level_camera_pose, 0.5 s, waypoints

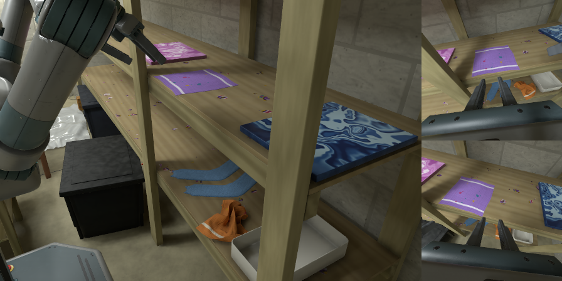R -161 245 983, 54 74 40, 60 0 -80, 36. L -295 287 1140, 73 58 36, 44 0 -90, 36. Base. Camera 878, 0 47 88, 100 0 0
R460561496554574540560500420036 L426572535573558536544500410036 B500500500

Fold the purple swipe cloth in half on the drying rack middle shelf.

R459561496554574540560500420036 L425571535574557536544500410036 B531484512
